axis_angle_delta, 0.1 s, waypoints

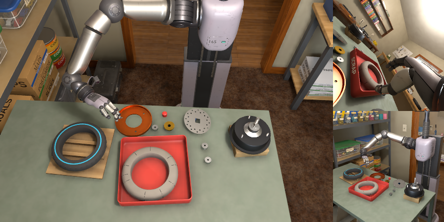R 469 -399 150, 36 45 -82, 44 70 57, 52, tips 13 7 104, 20 71 105, 6 72 105, -9 34 55. Base. Camera 1026 -167 984, -58 -3 -81, -5 100 0

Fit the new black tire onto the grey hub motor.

position: -1.3 -8.0 0.2; rotation: 0.32 -0.25 -0.91 23.3; gripper: 5.2; thumb: 0.0 0.0 0.0; index: 0.0 0.0 0.0; middle: 0.0 0.0 0.0; ring: 0.0 0.0 -0.1
base: 0.0 0.0 0.0
